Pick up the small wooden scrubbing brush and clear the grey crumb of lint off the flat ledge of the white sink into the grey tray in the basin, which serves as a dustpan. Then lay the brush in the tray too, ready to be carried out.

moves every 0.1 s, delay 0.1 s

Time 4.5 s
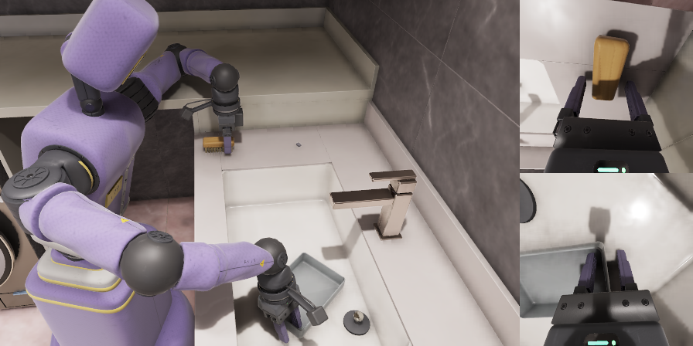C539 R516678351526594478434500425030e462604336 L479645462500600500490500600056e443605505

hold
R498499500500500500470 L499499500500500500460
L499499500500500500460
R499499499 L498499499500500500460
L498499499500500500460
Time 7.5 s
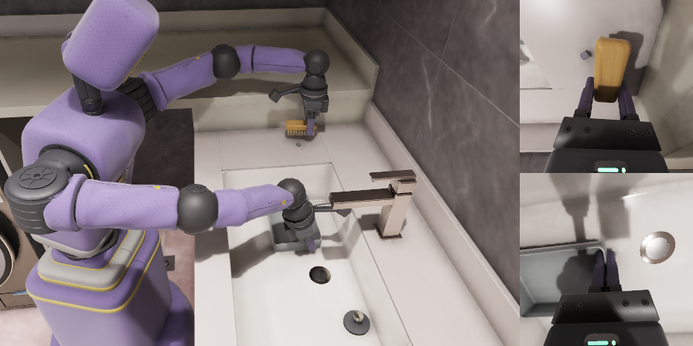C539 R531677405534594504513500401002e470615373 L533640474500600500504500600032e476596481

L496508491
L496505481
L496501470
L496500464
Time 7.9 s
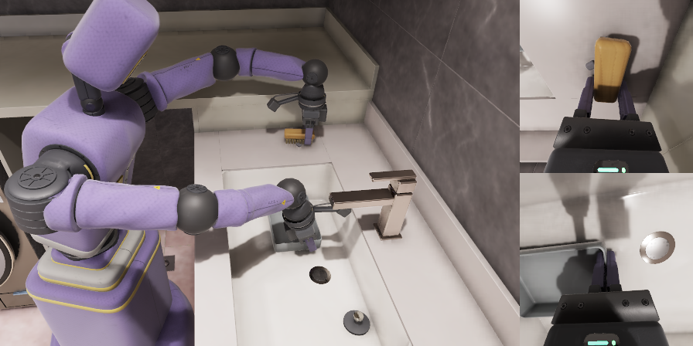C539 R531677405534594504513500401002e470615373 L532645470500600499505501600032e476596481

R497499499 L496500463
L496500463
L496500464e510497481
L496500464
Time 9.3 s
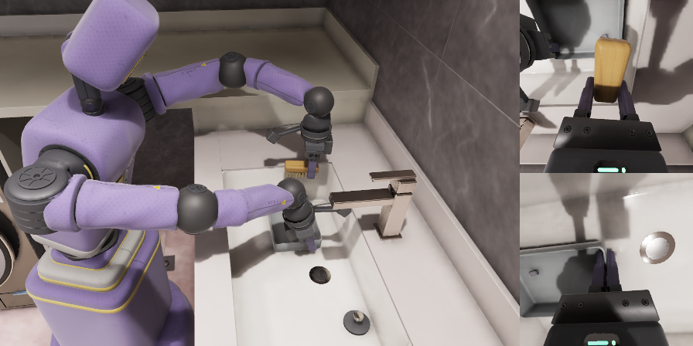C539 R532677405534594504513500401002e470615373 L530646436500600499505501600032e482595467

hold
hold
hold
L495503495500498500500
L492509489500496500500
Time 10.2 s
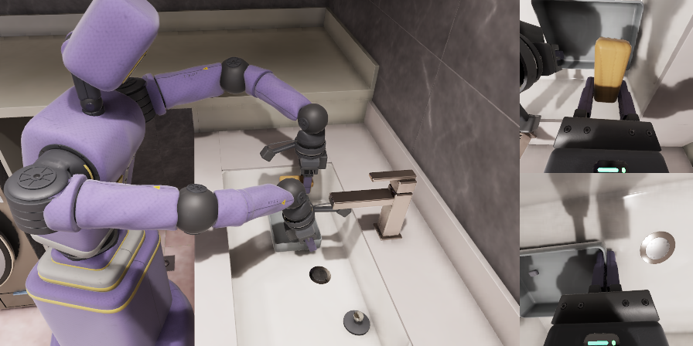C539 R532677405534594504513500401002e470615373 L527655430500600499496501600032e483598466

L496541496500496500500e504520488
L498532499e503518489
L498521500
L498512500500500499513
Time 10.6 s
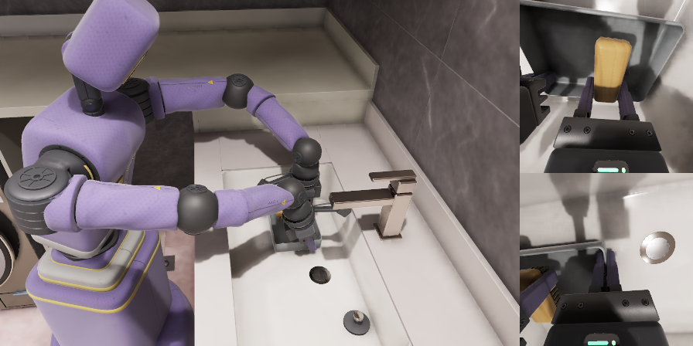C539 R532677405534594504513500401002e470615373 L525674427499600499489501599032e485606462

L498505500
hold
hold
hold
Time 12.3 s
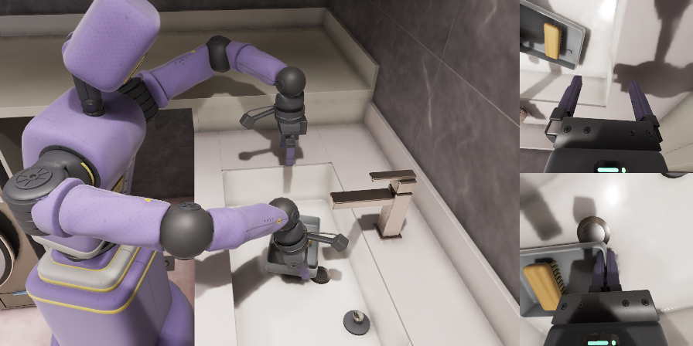C539 R525676382533594494480500402002e470607354 L515636444501600497489503599068e473591483

R485502451500523501500 L500493501e503496494
R484500452500522500500 L500497497
R485499457500520499500e491497480
R487499464499518498500e492497485 L498499500
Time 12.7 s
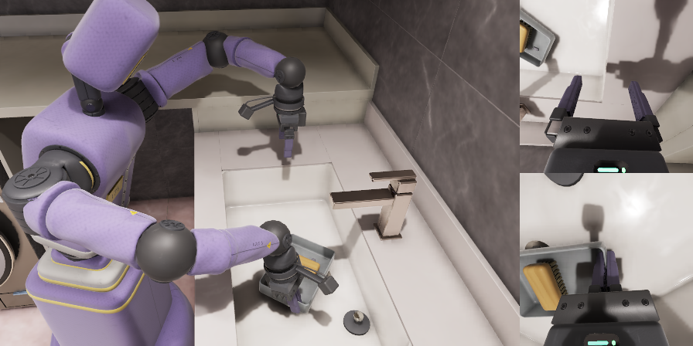C539 R519676361528594483449500414002e465605342 L515633445499600499490501599068e472589483

R489501475499513499500 L498500501
R493503484500508500522
R496502492
R498500498500501500500 L499499499
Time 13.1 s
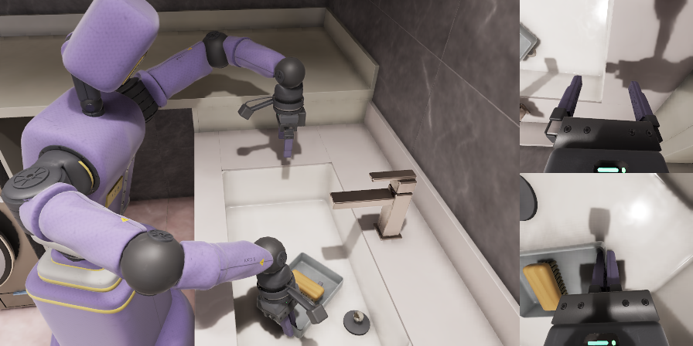C539 R515677351526594478434500424002e462604336 L515633445499600499489501599068e472589483

L499499499
R499499500
hold
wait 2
R498493500
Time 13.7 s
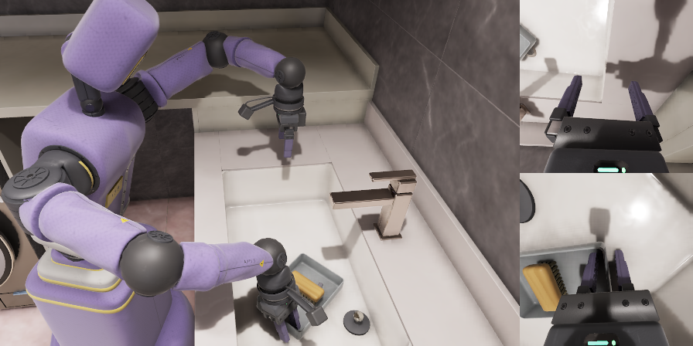C539 R515678351526594477434500425024e462604335 L515633445499600499489501599068e472589483

R498484500
R495472498
R491462494
R485457490
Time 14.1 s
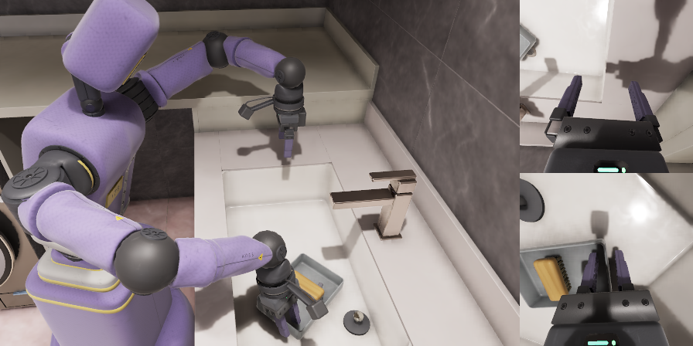C539 R515671351526594478434500425024e460600333 L515633445499600499489501599068e472589483

R480456486500500500540
R478455484500500500540
R478456484500500500540
R479458485500501501533
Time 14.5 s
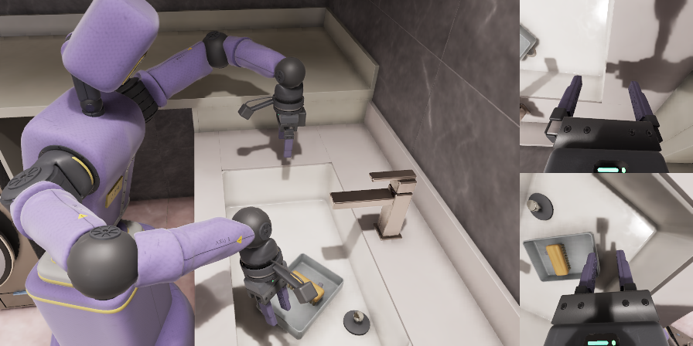C539 R507651345527594478435501424035e450590325 L515633445499600499489501599068e472589483

R481462487e481486492
R485473490e485488495
R490483494e493495498
R495492497
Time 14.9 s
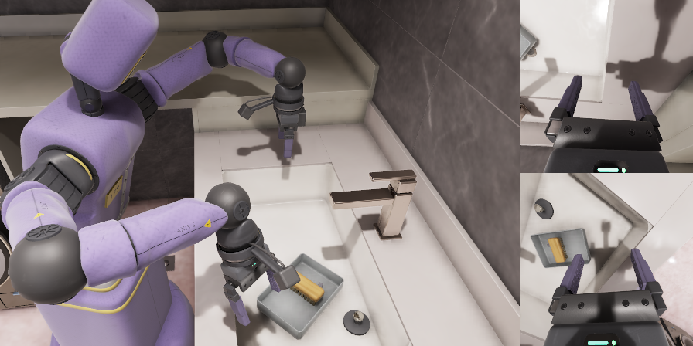C539 R500636340526594478434501425068e440584320 L515633445499600499489501599068e472589483

hold
R499499500
hold
hold
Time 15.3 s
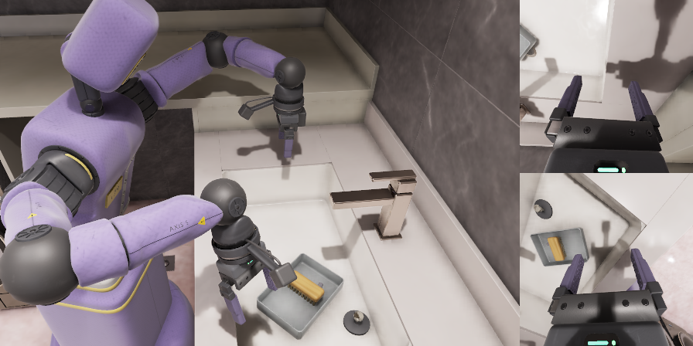C539 R499634339525594478434500425068e439584319 L515633445499600499489501599068e472589483

hold
hold
hold
hold
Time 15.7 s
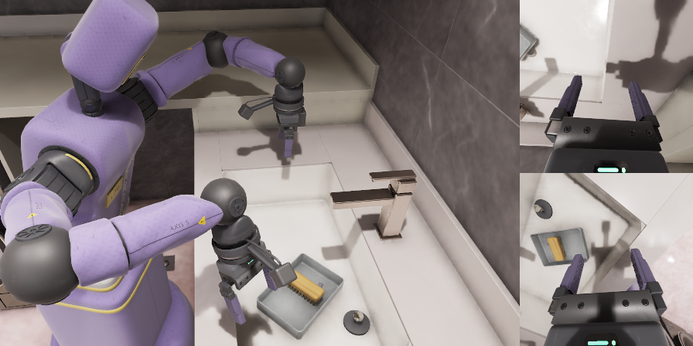C539 R499634339525594478434500425068e439584319 L515633445499600499489501599068e472589483

hold
hold
hold
hold
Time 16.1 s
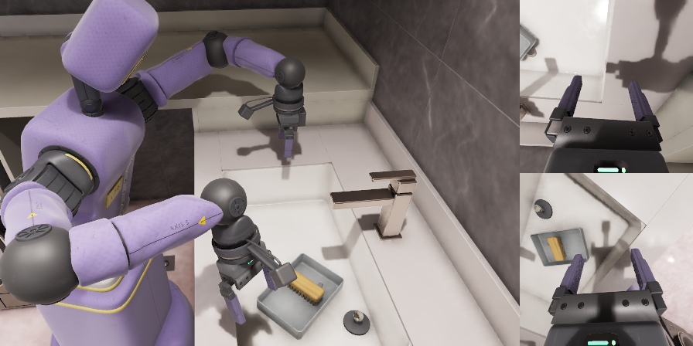C539 R499634339525594478434500425068e439584319 L515633445499600499489501599068e472589483

done
